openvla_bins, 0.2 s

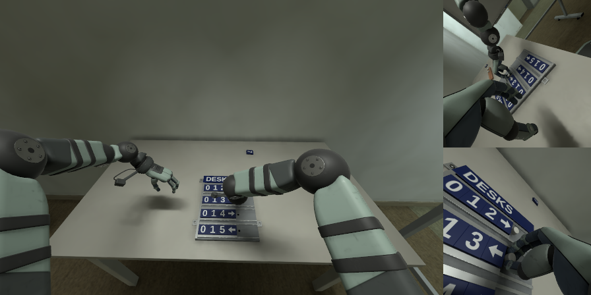R 71 229 696, -1 78 63, 34 -59 74, 9, tips 13 28 104, 20 50 105, 5 49 105, -9 36 47. L -215 162 607, 0 78 62, -100 -1 1, 48, tips 13 -9 105, 20 -69 106, 5 -69 105, -8 -34 55. Base. Camera 641, 0 -78 -62

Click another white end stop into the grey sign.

128 129 128 128 128 128 0 128 135 125 128 125 127 128 125 126 128 128 128 128 128 128 128 128 128 152 128 128 128 128 128 128 128 128 128 128 128 128 128 128 128
